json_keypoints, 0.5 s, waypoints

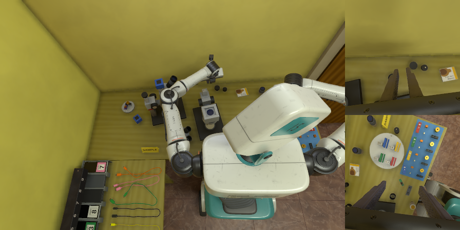R 351 -201 260, 1 1 -100, -99 -17 -1, 95. L 654 96 156, 37 1 -93, 12 -99 4, 22. Base. Camera -135 156 1240, 45 15 -88, 2 -99 -16
{"right": {"points": [350.7, -202.4, 380.1, 408.0, -191.6, 260.5, 294.6, -211.0, 259.7]}, "left": {"points": [609.5, 95.6, 267.1, 656.5, 75.7, 156.5, 651.7, 117.1, 154.9]}, "base": [0.0, 0.0, 0.000]}

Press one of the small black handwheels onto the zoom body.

{"right": {"points": [339.8, -279.4, 377.8, 395.7, -269.6, 257.4, 282.4, -289.8, 258.1]}, "left": {"points": [612.2, -6.1, 185.7, 672.3, -26.6, 81.8, 672.0, 15.1, 81.7]}, "base": [0.1, -0.1, 0.000]}
